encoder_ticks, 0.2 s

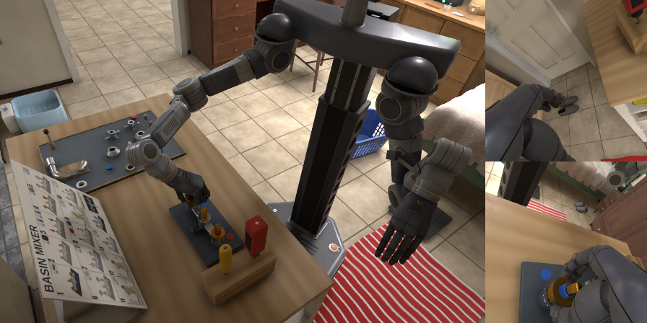R joints 28 70 -73 48 98 -104 -112, 515 -176 908, 0 0 -100, -68 73 0, 36, tips 15 21 125, 24 72 125, 6 72 125, -10 40 66, -21 39 59. L joints 75 30 -33 130 44 -115 -8, 346 351 1016, 0 0 -100, -100 0 0, 96, tips 15 12 123, 21 -106 124, 4 -106 125, -13 -107 122, -28 -104 102. Torso joints 601. Base. Camera 937 320 1693, -58 -43 -70, -62 78 4
2362,2847,1219,2594,3163,867,776,36,15,21,125,24,72,125,6,72,125,-10,40,66,-21,39,59,2906,2384,1678,3531,2553,740,1956,96,15,12,123,21,-106,124,4,-106,125,-13,-107,122,-28,-104,102,601,0,0,2048

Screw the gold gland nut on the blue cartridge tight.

2361,2848,1219,2592,3161,866,773,20,15,30,123,23,70,125,6,69,124,-10,40,65,-21,39,59,2906,2384,1678,3531,2553,740,1956,96,15,12,123,21,-106,124,4,-106,125,-13,-107,122,-28,-104,102,601,0,0,2048
